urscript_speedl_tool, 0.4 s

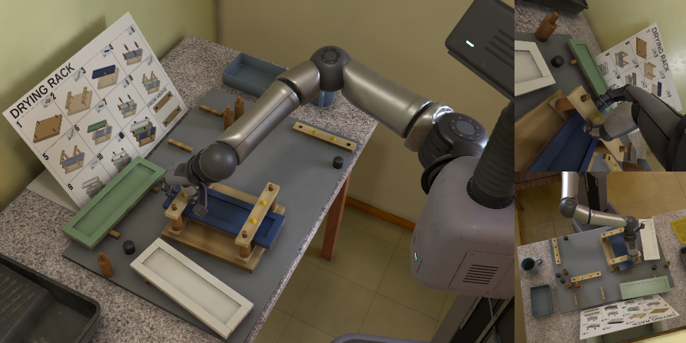R -149 946 753, 4 99 16, -91 -2 41, 34, tips 13 16 104, 20 62 105, 6 63 106, -8 34 53. Base. Camera 1055, 1 75 66, 100 -1 0

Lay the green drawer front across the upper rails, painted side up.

speedl(in_tool([-0.004, -0.001, -0.032, 0.00, 0.00, 0.00]), a=5)
rq_move(147)
set_thumb([0.000, 0.000, 0.000])
set_index([0.000, 0.000, 0.000])
set_middle([0.000, 0.000, 0.000])
set_ring([0.000, 0.000, 0.000])
set_base([0.000, 0.000, 0.000])
